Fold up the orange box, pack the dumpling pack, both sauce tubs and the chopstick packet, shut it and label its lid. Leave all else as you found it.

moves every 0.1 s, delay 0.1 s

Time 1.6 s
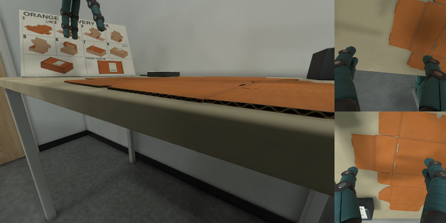C516 R533466292500600500414500552126t500425646i512574647m488574647e598425259 L442472357500600501587500450126t500575645i512426647m488426647e400421296 E530516

hold
R500498500 L500498500
R500495500e500502504 L500495500e498498501
R499490499e499502506 L500490499e496495502
R499485499e499497505 L500485499e495492502
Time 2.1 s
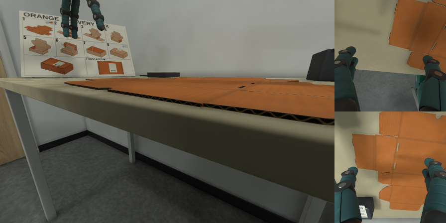C516 R533465292500600500414500552126t500425646i512574647m488574647e597426260 L442471357500600501587500450126t500575645i512426647m488426647e399422296 E530516

R500481500e498492503 L499481500e496489503
R500478500e497489502 L499477500e497486503
R500476500e496487502 L500475500501500500500e497486503
R500477500e497486501 L500477500e497486503
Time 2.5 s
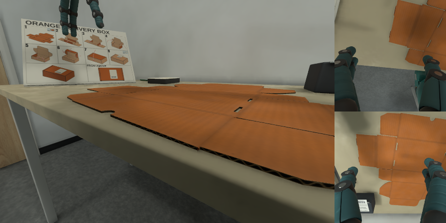C516 R533464291500600500414500552126t500425646i512574647m488574647e596431261 L442470357500600501587500450126t500575645i512426647m488426647e398425297 E530516

R500479500e497485500 L500480500e498485503
R500480500501500500500e498484500 L500480500e499485503
R500479500e498484499 L500479500e499485503
R500480500e498484499 L500480500e499485502
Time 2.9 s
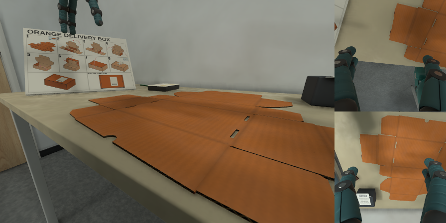C516 R533463291500600501414499552126t500425646i512574647m488574647e595433261 L442469356500600502587501450126t500575645i512426647m488426647e396427298 E530516

R500482500e497484499 L500482500e499485502
R500480500e497484500 L500480500e499485502
R500479500e497483499 L500479500e499484502
R500481500e497482499 L500480500500500499500e499483501
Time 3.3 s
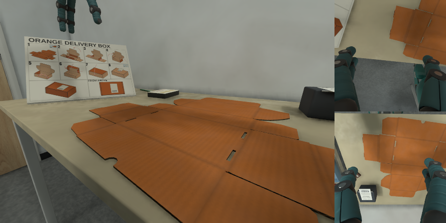C516 R532462290500600501414499552126t500425646i512574647m488574647e594434260 L441468355500600502587501450126t500575645i512426647m488426647e396428298 E530516

R500480500e497482498 L500479500e499482501
R500479499e497481498 L500479500e499480500
R500478499500500499500e497480497 L500479500e500478499
R500478500e496479497 L500478500501500500500e500477498
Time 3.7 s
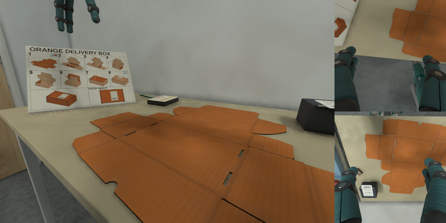C516 R532462289500600501414500552126t500425646i512574647m488574647e592435258 L441468354501600502587500450126t500575645i512426647m488426647e395430297 E530516

R499478500e497479496 L500477499e501474496
R499479499e497480495 L500478499e502472495
R500480499501500500500e498481495 L500479500e503471494
R500479500e497481494 L500479500e504469493
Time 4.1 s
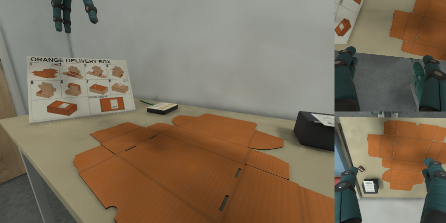C516 R531463288501600501414500552126t500425646i512574647m488574647e590436256 L440469353501600502587501450126t500575645i512426647m488426647e395429295 E530516

R500479500e496480493 L500480500e505467492
R500480500e496480492 L500480500e506466491
R500481500e495481492 L500481500e507466491
R500483500e494482491 L500483500e509466491
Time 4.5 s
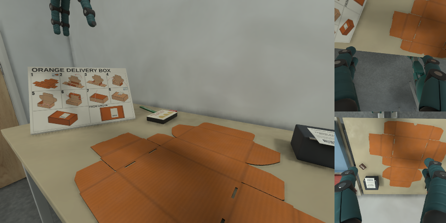C516 R530465286501600502414500552126t500425646i512574647m488574647e588439252 L439471352501600502587501450126t500575645i512426647m488426647e396426290 E530516

R501487501499500500500e495485490 L501487501499500500500e511467492
R501492502e495490491 L501493501e512473495
R501498502499500501500e497498496 L501499502499500500500e509485498
R501503502e500506501 L501504502
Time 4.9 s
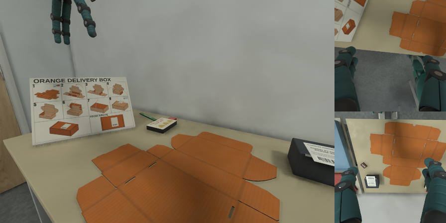C516 R530471286500600501414500551126t500425646i512574647m488574647e584444247 L439477351501600501586500450126t500575645i512426647m488426647e401423286 E530516

hold
hold
hold
R499498499500500500500
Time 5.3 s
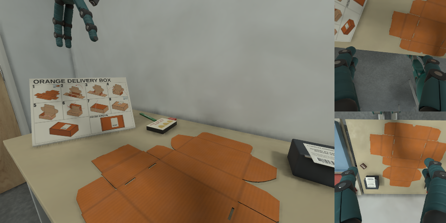C516 R530472286500600500414500551126t500425646i512574647m488574647e584445247 L439479352500600501586500450126t500575645i512426647m488426647e402422287 E530516

R500499500 E494504
E473517
E442537
E413555
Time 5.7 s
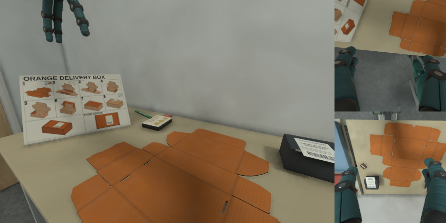C518 R527471288499600499411500546126t500425646i512574647m488574647e583445252 L432478348500600501589500455126t500575645i512426647m488426647e399421281 E527518

E400563
E408557
E437539
hold
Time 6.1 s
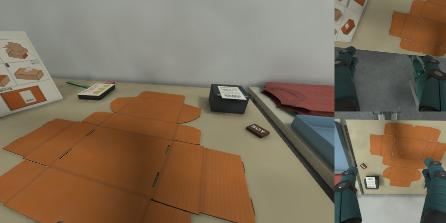C532 R501466294500600499400500509126t500425646i512574647m488574647e567439282 L391472313500600501600500493126t500575645i512426647m488426647e386416238 E504532

hold
hold
hold
hold
hold
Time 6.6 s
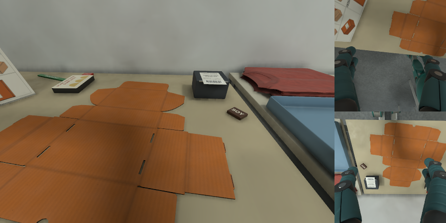C535 R496465294500600499400500501126t500425646i512574647m488574647e563438287 L385471305500600501600500500126t500575645i512426647m488426647e385415229 E500535

hold
B499502499
B498506497
B496512495
B495518493
B493523491
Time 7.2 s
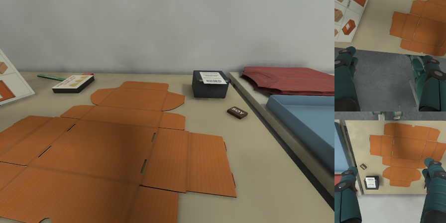C535 R496464294500600499400500501126t500425646i512574647m488574647e562438287 L385471305500600501600500500126t500575645i512426647m488426647e385415229 E500535

B492526489
B491530487
B490533486
B490535485
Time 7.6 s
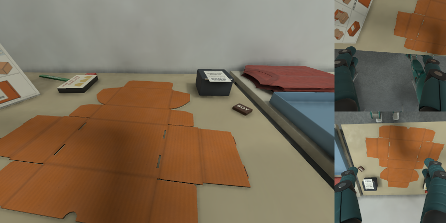C535 R496464294500600499400500501126t500425646i512574647m488574647e563438287 L385471305500600501600500500126t500575645i512426647m488426647e385415229 E500535

B489536484
B489536484
B489536485
B490535485
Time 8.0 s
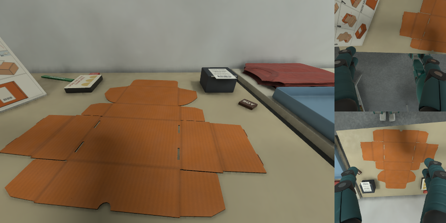C535 R496464294500600499400500501126t500425646i512574647m488574647e563438287 L385471305500600501600500500126t500575645i512426647m488426647e386415229 E500535

B490532486
B491530487
B492526489
B493522491
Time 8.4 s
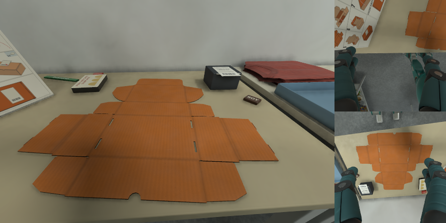C535 R496464294500600499400500501126t500425646i512574647m488574647e563438287 L385471305500600501600500500126t500575645i512426647m488426647e386415229 E500535

B495517493
B497512495
B498506497
hold
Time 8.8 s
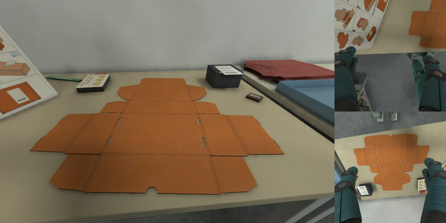C535 R496464294500600499400500501126t500425646i512574647m488574647e563438287 L385471305500600501600500500126t500575645i512426647m488426647e386415229 E500535

hold
hold
hold
hold
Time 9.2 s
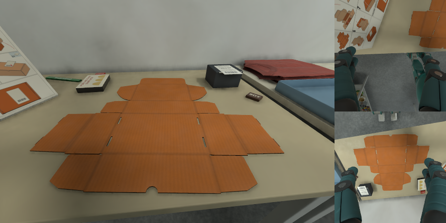C535 R496464294500600499400500501126t500425646i512574647m488574647e562438287 L385471305500600501600500500126t500575645i512426647m488426647e385415229 E500535

hold
hold
hold
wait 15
R509515500500500501500t500507500i500493500m500493500e517501499 Lt500492500i500508500m500508500
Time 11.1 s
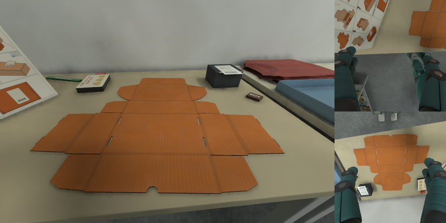C535 R496464294500600499400500501126t500425646i512574647m488574647e563438287 L385471305500600501600500500126t500575645i512426647m488426647e385415229 E500535

R520532500t500512500i500488500m500488500e534502497 L500501500t500488500i500512500m500512500
R530547501500500502500t500511500i500489500m500489500e547503494 L501502500t500489500i500512500m500512500
R535555500500500503500t500509499i500490499m500490499e551513493 L501502500t500491500i500511500m500511500
R538560500500500503500t500507500i500489500m500489500e550527493 L500502500t500493500i500511500m500511500
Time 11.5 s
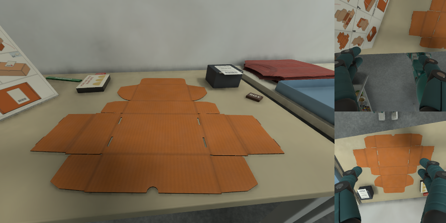C535 R503477294498600500400498501110t500435646i512563647m488563647e575438286 L385471305500600501600500500111t500565646i512437647m488437647e385415229 E500535

R537559500500500503500t500506500i500489500m500489500e546533492 L500501500t500494500i500511500m500511500
R537560500500500502500t500506500i500488500m500488500 L500503500t500494500i500511500m500511500
R537560499500500502500t500506500i500489498m500489498e542541486 Lt500494500i500511498m500511498
R538559500500499503500t500507500i500489494m500489494 L500501500t500493500i500511494m500511494
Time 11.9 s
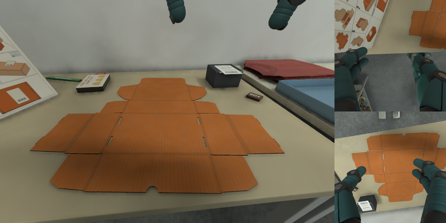C535 R520503294494600500400494501090t500443646i512551647m488551647e596451282 L385472305500600501600500500090t500557646i512449647m488449647e385415229 E500535

R538560500500500503500t500508500i500488488m500488488 L500502500t500492500i500512489m500512489
R538560500500500502500t500509499i500487486m500487486 L500503500t500491499i500513486m500513486
R536558500500500502500t500509495i500490489m500490489 L500502500t500491495i500510489m500510489
R530550499500500502500t500509491i500496494m500496494 L500502500t500491492i500503494m500503494
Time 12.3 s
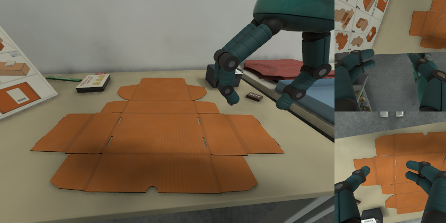C535 R536529293490600500400490501066t500452646i512535636m488535636e612467272 L385473305500600501600500500066t500548646i512465637m488465637e385415229 E500535

R524539499t500509488i500498498m500498498 L500502500t500491489i500502498m500502498
R513521500501500501500t500511489 Lt500489489
Rt500509498i500496499m500496499 Lt500491498i500505499m500505499
Rt500497504i500499500m500499500 Lt500503503i500501500m500501500
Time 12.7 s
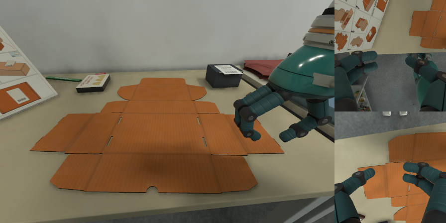C535 R546546293488599500401488501048t500464634i512530631m488530631e620474264 L385473305500600501600500500049t500536635i512470631m488470631e385415229 E500535

Rt500499500 Lt500502500
R500500500t500501495 Lt500499494
Rt500504494 L501500500501500499500t500495493
Rt500506497i500496499m500496499 L502501501502499497500t500495497i500503498m500503498
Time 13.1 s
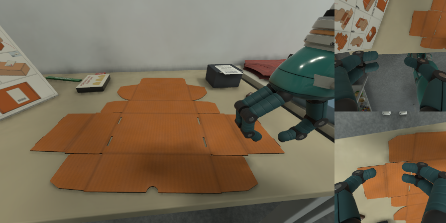C535 R546546293488599500401488501045t500466633i512528630m488528630e620474264 L385474305500600501600500500046t500534634i512471631m488471631e385415229 E500535

Rt500501498i500501500m500501500 L505503503503497494500t500499499i500499500m500499500e497502496
Rt500503498i500499499m500499499 L508504505505495490500e495503494
Rt500499499i500503500m500503500 L512504507507493487500e492505491
L515504509509491484500e489507489
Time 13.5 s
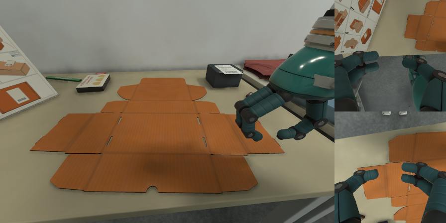C535 R546546293488599500401488501040t500470629i512528630m488528630e620474264 L387475306509599506600491504042t500530630i512472630m488472630e383416228 E500535

Ri500502501m500502501 L518503512510489480500e487510488
L520501515511486476500e485513487
L522499517511484473500e484516487
L523494520511482469500e483519487
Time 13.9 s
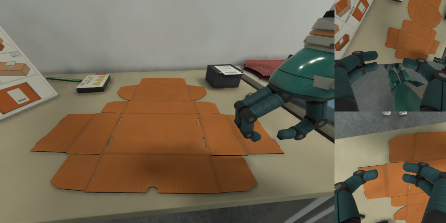C535 R546546293488599500401488501043t500470629i512530631m488530631e620474264 L395476311534591524591462517043t500531630i512471631m488471631e378421223 E500535

L522490523509480466500e483522489
L520487526507477463500e482526491
L517487528504475461500e482530494
L513488529501475459500
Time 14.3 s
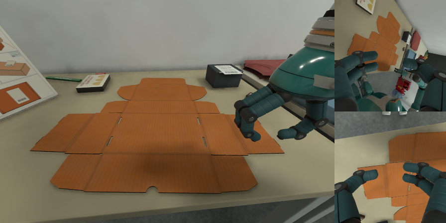C535 R546546293488599500401488501043t500470629i512530631m488530631e620474264 L406471322562561550553421531043t500531630i512471631m488471631e371430218 E500535

L509494530496474457500
L506501531491474456500
L505511531485474456500e489535511
L507522529480475458500e493531515
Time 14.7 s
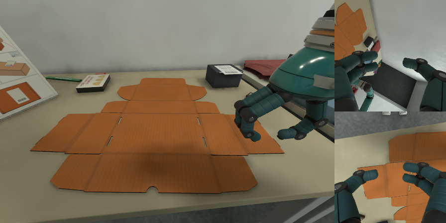C535 R546546293488599500401488501043t500470629i512530631m488530631e620474264 L410468335564523573482412544043t500531630i512471631m488471631e364444219 E500535

L512534526476477461500e496529520
L518546520472479465500
L525556513468482469500
R500500500 L531561504465483473500e504522526
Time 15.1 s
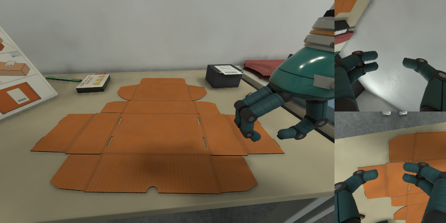C535 R546546293488599500401488501043t500470629i512530631m488530631e620474264 L415482346547518586424458550043t500531630i512471631m488471631e362457227 E500535

L537562494464486479500e507519528
L542564484463488484500e509516529
L543560475463490489500e511512530
L542556466464492494500e513509529
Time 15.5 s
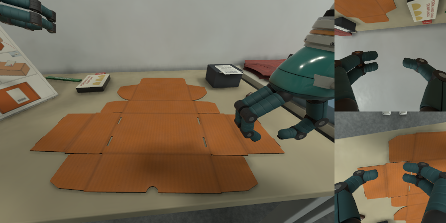C535 R546546293488599500401488501043t500470629i512530631m488530631e620474264 L431510345539548578408512538043t500531630i512471631m488471631e365466239 E500535

L538550459466494498500e514507528
L533541455468495501500e514504526
L528537452470496504500e515503526
L522527453474498507500e515500524
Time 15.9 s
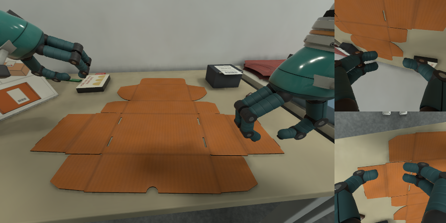C535 R546546293488599500401488501043t500470629i512530631m488530631e620474264 L448533327535580549406531516043t500531630i512471631m488471631e371469251 E500535

L515522455476499508500e515499521
L510517458479500509500e514499518
L506511463483500509500e512498516
L503509468486500508500e511499514
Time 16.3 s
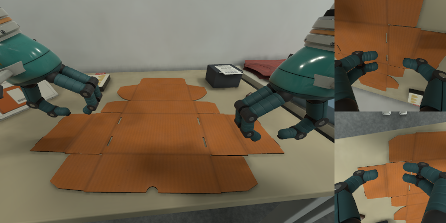C535 R546546293488599500401488501043t500470629i512530631m488530631e620474264 L455543307524595519403524503043t500531630i512471631m488471631e377469260 E500535

L501505476489501507500e509499511
L500501483492501506500e507498507
L500502488495500504500e505499505
L500502494
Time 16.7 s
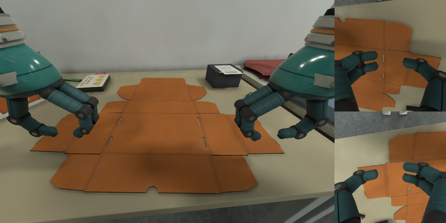C535 R546546293488599500401488501043t500470629i512530631m488530631e620474264 L455546295514599502401514501043t500531630i512471631m488471631e381469265 E500535

L500501498499500500500
L500499501
hold
hold
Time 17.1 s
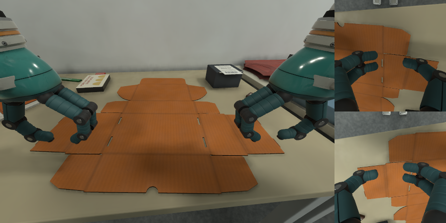C535 R546546293488599500401488501043t500470629i512530631m488530631e620474264 L455546293512599500401512500043t500531630i512471631m488471631e381468265 E500535

hold
R498507500 L497506500
R495514499 L494514500
R493522498 L490522500500501500500
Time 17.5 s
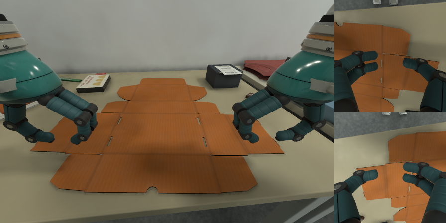C535 R546548293488599500401488501043t500470629i512530631m488530631e620475264 L454548293512599500401512500043t500531630i512471631m488471631e381469265 E500535

R492526498 L489526501
R492527497e492515505 L489526501
R492525498 L490524500
R494521499 L492521500
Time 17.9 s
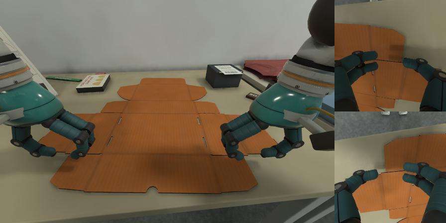C535 R542559292488599500401488501043t500470629i512530631m488530631e617482266 L450558294512599500401512501043t500531630i512471631m488471631e380474263 E500535

R496517499500501500500 L495517500
R498511499 L498511501
R500506500 L500506500
R500503500
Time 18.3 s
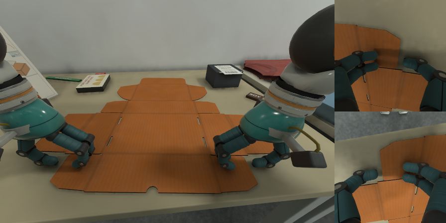C535 R541565291488599500401488502043t500470629i512530631m488530631e615486267 L448565294512599500401512501043t500531630i512471631m488471631e380477262 E500535

L500501500
hold
Rt500500501
hold
R500502500 L500501500
R500504500 L500503500
hold
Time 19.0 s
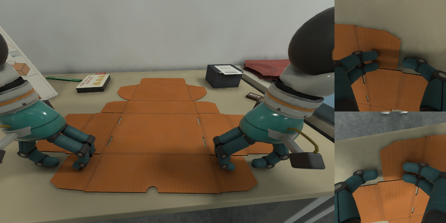C535 R541566292488599500401488502043t500470629i512530631m488530631e614487267 L448565294512599500401512501043t500531630i512471631m488471631e380478263 E500535

hold
R498503500t500499502 L502502500
R496502500 L504502500
R494502500 L506502500t500500501
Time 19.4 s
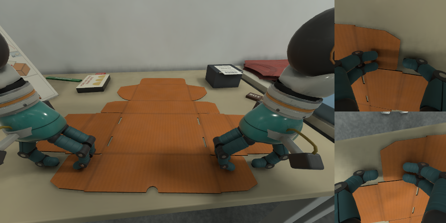C535 R541566292489599500401489502043t500470628i512530631m488530631e614487267 L448566294512599500401512501043t500531629i512471631m488471631e380478263 E500535

R493502500 L507501500t500499501
R492502500t500500503 L507501500
R492501500 L507501500
R495499500 L505498500
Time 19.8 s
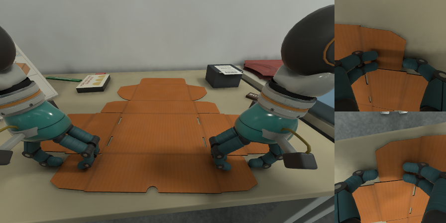C535 R539566292489599500401489502044t500469629i512530631m488530631e613488269 L450566294512599500401512501043t500531629i512471631m488471631e381479264 E500535

R496496500 L503495500
R496493500 L503492500
R496489500t500504499 L504489500
R495486500 L506485500t500496499
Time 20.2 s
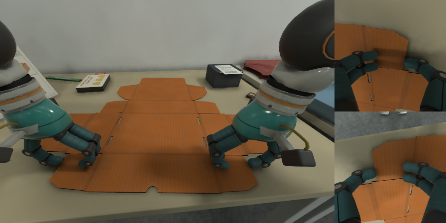C535 R537564291489599500401489502047t500466632i512530631m488530631e612487269 L451564294512599500401512501045t500533631i512471631m488471631e381478264 E500535

R492483500t500506497 L508483500
R488481500 L512482500t500494498
R484481500t500508496 L516482499t500493498e507491509
R480483500t500510496 L520483499t500491497
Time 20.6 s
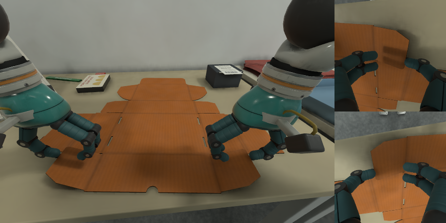C535 R535557292489599500401489502048t500464632i512530631m488530631e611484271 L453557294511599500401511501047t500535631i512471631m488471631e382475265 E500535

R477486500t500511496 L522487499t500490497
R474491500t500512497 L525491499t500489498
R473496500 L526495499
R474501500500499503500t500506502 L526501499499501497500t500494502
